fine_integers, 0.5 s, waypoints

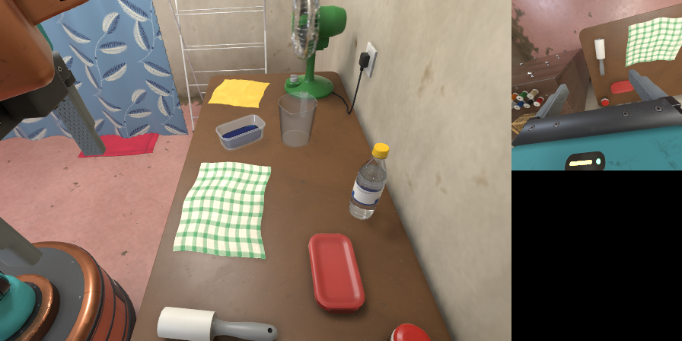R 685 -122 433, 2 0 -100, -2 100 0, 110. Camera 865 -279 601, -5 72 -70, 100 2 -5
68515,-12236,43330,-331,31208,-32,11000

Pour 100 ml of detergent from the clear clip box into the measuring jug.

69015,-456,36885,-1823,30302,87,11000
